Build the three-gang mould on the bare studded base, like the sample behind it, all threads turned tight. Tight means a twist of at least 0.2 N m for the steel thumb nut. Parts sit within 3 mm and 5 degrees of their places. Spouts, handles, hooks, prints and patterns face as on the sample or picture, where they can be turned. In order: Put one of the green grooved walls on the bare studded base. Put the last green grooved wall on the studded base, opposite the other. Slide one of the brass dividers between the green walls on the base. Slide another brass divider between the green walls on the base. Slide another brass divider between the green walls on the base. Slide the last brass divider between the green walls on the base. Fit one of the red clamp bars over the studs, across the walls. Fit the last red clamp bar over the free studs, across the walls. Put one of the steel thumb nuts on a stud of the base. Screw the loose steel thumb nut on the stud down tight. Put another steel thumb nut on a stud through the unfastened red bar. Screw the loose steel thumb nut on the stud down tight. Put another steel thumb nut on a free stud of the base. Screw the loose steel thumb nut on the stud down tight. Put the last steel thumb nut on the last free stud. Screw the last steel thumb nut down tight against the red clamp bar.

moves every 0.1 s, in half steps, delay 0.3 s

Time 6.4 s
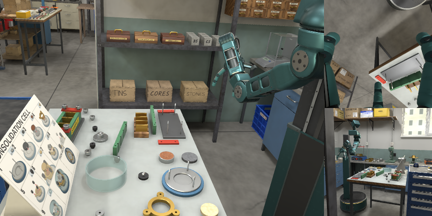C525 R592623571500600500413500451148t500416653i573542653m427542653e592604511

hold
R499508498500494500500t500506500i495497500m505497500
R496520498500484500500t500512500i490494500m510494500
R494534495500470500500t500511500i490494500m510494500
R492546493500458500500t500509500i491495500m509495500
R492554493500454500500t500506500i491495500m509495500
R492554493500454500500t500505500i491495500m509495500
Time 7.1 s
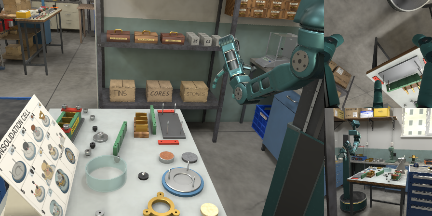C525 R591626571500600500417500444134t500425653i565538653m435538653e592605510

R492550493501458502500t500505500i491495500m509495500
R494542495501464502500t500507500i491495500m509495500
R495532496500472500500t500508500i491495500m509495500
R495524496500480500500t500508500i490494500m510494500
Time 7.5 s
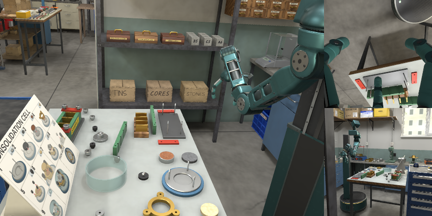C525 R589637569500600499440500420112t500433653i555531653m445531653e595613503

R496516498501488502500t500508500i490494500m510494500
Rt500508500i490494500m510494500
R502502499500498500500t500508500i490494500m510494500
Rt500509500i489494500m511494500
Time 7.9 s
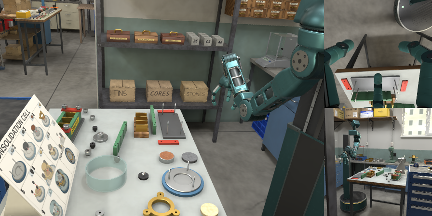C525 R588643569500600500456500410089t500442653i544525653m456525653e596618498

Rt500512500i489494500m511494500
Rt500512500i490494500m510494500
Rt500513499i495497499m505497499 B500500504
Rt500513499i496498499m504498499 B500500511
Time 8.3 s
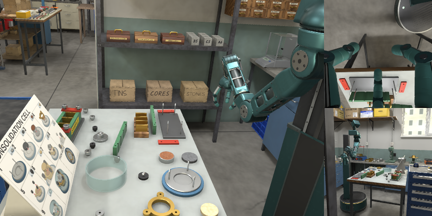C525 R588644568500600500458500409063t500453653i531518653m469518653e597619497

Rt500505499i493496498m507496498 B500500520
R497498500t500512496i481489492m519489492 B500500528
Rt500503500i500500501m500500501 B500500535
Rt500507499i495497498m505497498 B500500543
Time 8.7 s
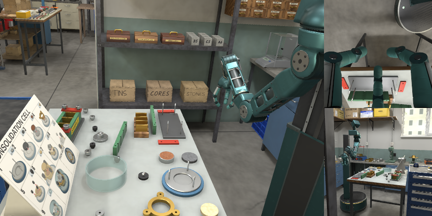C525 R586644568500600500460500409040t500469652i524514652m476514652e596619497

Rt500498502i510506504m490506504 B500500549
B500500556
B500500562
R499500498 B500500568
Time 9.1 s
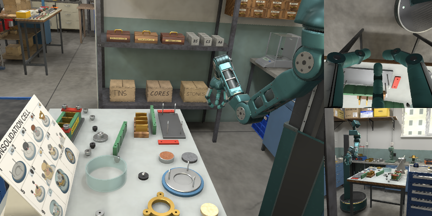C525 R574644562500600500470500405024t500476651i516509650m484509650e592619494

B500500572
B500500575
B500500579
B500500583
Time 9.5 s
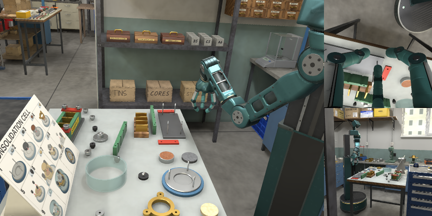C525 R554644550500600500488500401036t500474652i523513653m477513653e586619486

B500500584
B500500586
B500500586
B500500586
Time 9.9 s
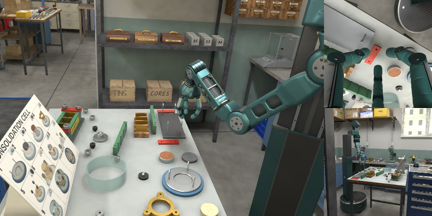C525 R534644529500600500512500401036t500474652i523513653m477513653e580619475

B500500584
B500500582
B500500579
B500500576
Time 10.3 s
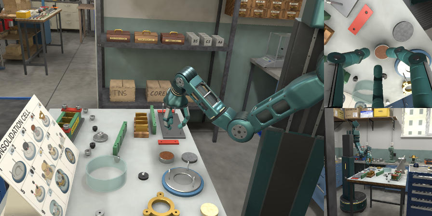C525 R519644503500600500536500407036t500474652i523513653m477513653e576619462

B500500572
B500500567
B500500561
B500500555
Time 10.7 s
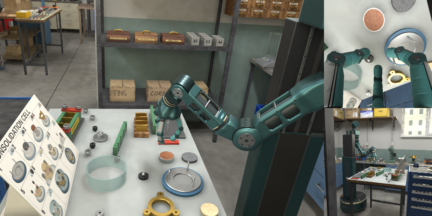C525 R510644476500600500557500418036t500474652i523513653m477513653e576619449

B500500549
R501500502 B500500542
B500500535
B500500526
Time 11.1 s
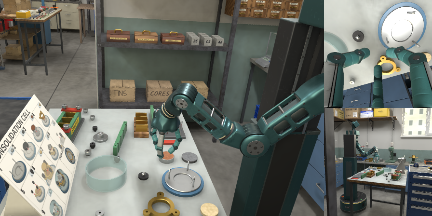C525 R509644455500600500570500429036t500474652i523513653m477513653e578619440

B500500519
B500500511
R500500503 B499500503
B493500497
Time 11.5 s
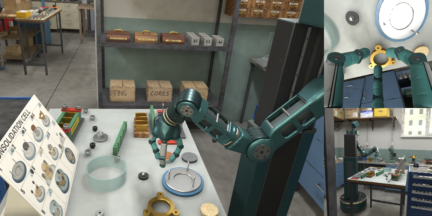C525 R509644443500600500577500436036t500474652i523513653m477513653e580619434

B483500493
B472500489
B462501485
B454501482
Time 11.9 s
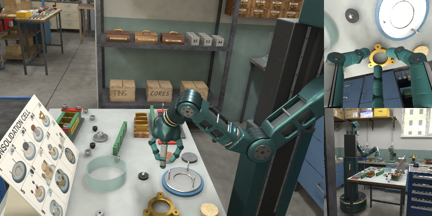C525 R509644444500600500578500437036t500474652i523513653m477513653e580619435

B447501480
B441501479
B436501476
B432502475
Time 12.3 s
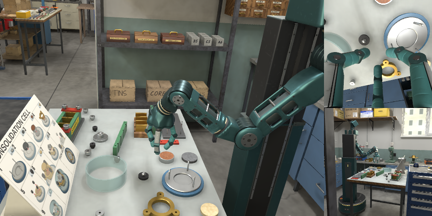C525 R504644466500600500575500433036t500474652i523513653m477513653e576619451

B430502473
B430502474
B431502476
B433502476
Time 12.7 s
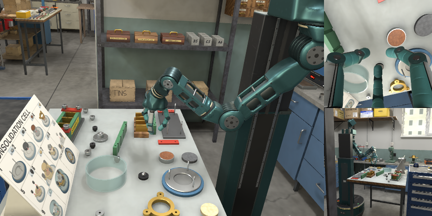C525 R499644502500600500569500428036t500474652i523513653m477513653e569619481

B439501478
B444501480
B451501482
B459501484
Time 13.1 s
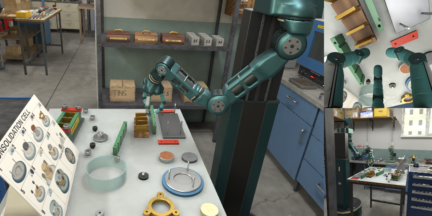C525 R496644541500600500564500423036t500474652i523513653m477513653e565619514

B468501488
B478500493
B488500497
hold
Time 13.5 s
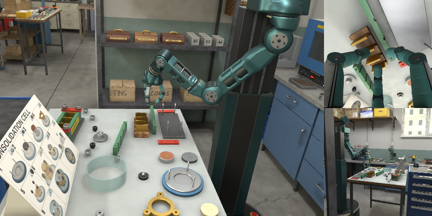C525 R496644567500600499560499420036t500474652i523513653m477513653e563619538

hold
hold
hold
hold
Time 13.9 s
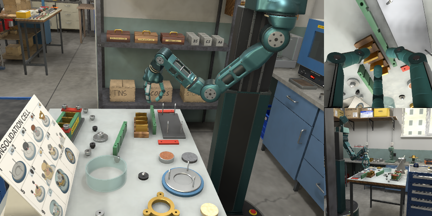C525 R496644572500600500559500419036t500474652i523513653m477513653e562619545

R505512514500502500500 B500500500
R509526521
R511538517500504500500
R510542510
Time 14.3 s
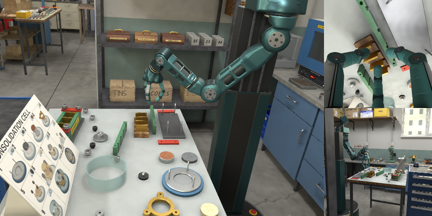C525 R496644572500600500559500419036t500474652i523513653m477513653e562619545

R508540507
R502530503
R500518500
hold
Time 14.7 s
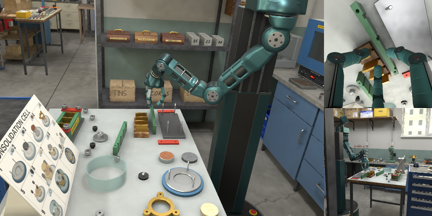C525 R498652575500600500557500418036t500473652i523513653m477513653e566621546

hold
hold
R496512498
R491528495
R492542496
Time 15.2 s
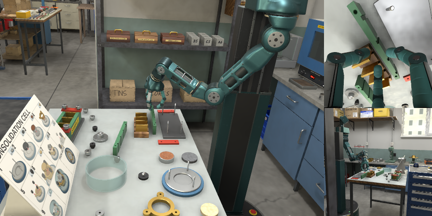C525 R498655575500600500557500418036t500473652i523513653m477513653e567622546

R496546498
R500542500
R502532499t500502500i498499500m502499500
R502516496501500502500t500504499i494497498m506497498
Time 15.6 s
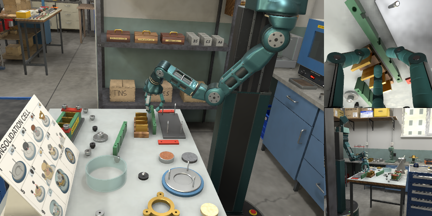C525 R497661575500600500557500418036t500473652i523513653m477513653e568623545

R499504493t500501500i498499500m502499500
R498500491t500501500i498499499m502499499
R498500491t500508497i489494495m510494495
R499500493t500518492i477487487m522487487
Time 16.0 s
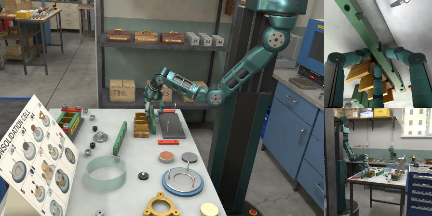C525 R497667574500600500557500418032t500475652i521512652m479512652e570624544

R498498494t500526485i466481475m531482477
R498498494t500519489m526485480
Rt500512493i466480474m522488483
Rt500507497i467481477m519490486
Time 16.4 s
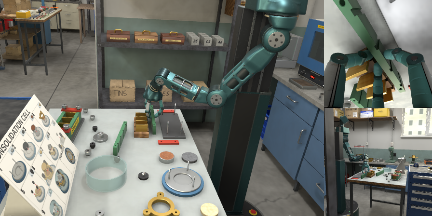C525 R497668573500600500557500418018t500484649i518510651m487508649e570624544

Rt500508496i464480473m521490484
Rt500509495i462478469m523489483
Ri461478467m523489482
Ri462479469m524490481
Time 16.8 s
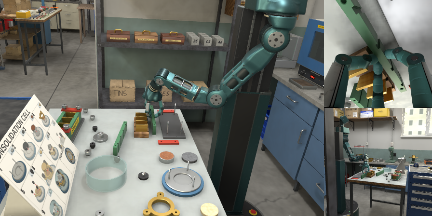C525 R496668572500600500557500418010t500492645i519511651m492505646e570624543

Ri463480471m524490481
Rt501504498i468483477m519494487
Rt501500500i471485481m515497491
Rt501500500i468483477m516498491
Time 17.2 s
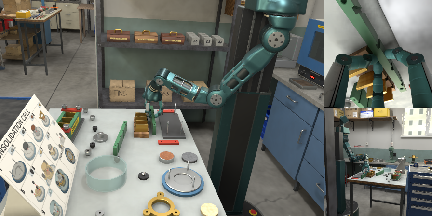C525 R496668572500600500557500418009t500492645i519511651m492505647e570624543

Rt501501500i468483477m516499491
R501496502t501501500i467483477m516499491
Rt501501500i467483476m516499491
Rt500507495i472484482m516491488
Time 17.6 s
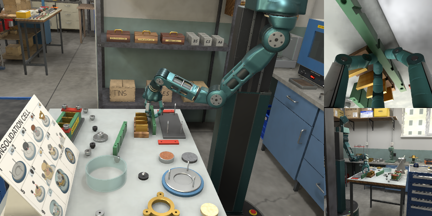C525 R496668572500600500557500418010t500491646i519511651m492505647e570624543

Rt500510493i469482478m519489485
Rt500512491i465480474m522487481
Rt500513491i464479472m523487480
Rt500512492
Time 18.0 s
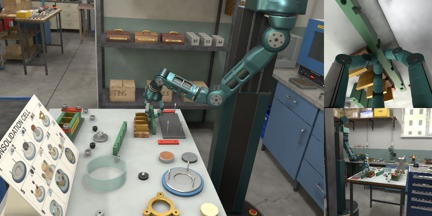C525 R497668572500600500557500418010t500491646i519511651m492505647e570624543

R502484499
R502468499
R500440500
R499416498
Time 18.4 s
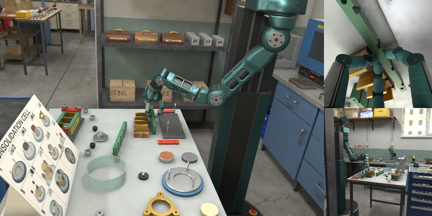C525 R497668572500600500557500418009t500493645i519511651m493504647e570624543

R507398489501500504500
R517400477501498507500
R532414476
R543430480500498500500
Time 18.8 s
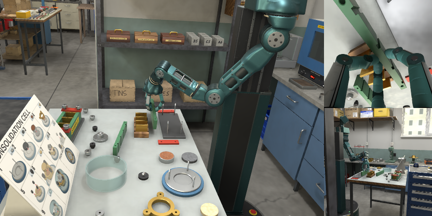C525 R497656572499600500557501418008t500494644i520511652m493504646e568623544

R551446488501500494500
R555462496499500493500
R547488499499500493500
R531510501
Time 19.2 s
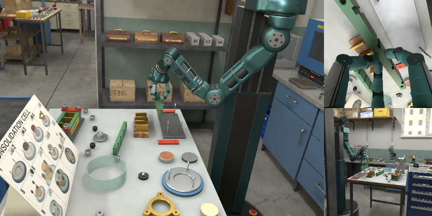C525 R503640567496600501558503419008t500494644i520511652m493504646e567623543

R516522501500500497500
R507526499
R502516499
R502504499
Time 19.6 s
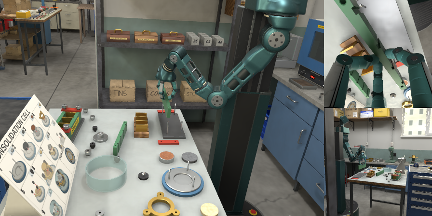C525 R512640567500600501558501419008t500494644i520511652m493504646e571625542

hold
hold
hold
hold
